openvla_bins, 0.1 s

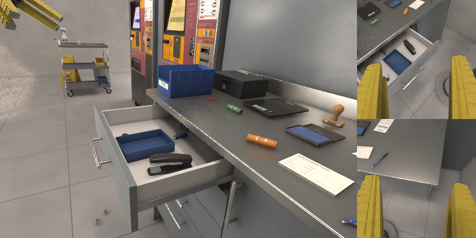R 324 86 -40, 50 43 75, 57 49 -66, 110. L -356 -245 538, 75 65 6, -25 36 -90, 106. Camera 425, 5 -92 -39

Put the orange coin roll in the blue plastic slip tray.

128 128 128 128 128 128 255 143 132 133 128 120 129 245
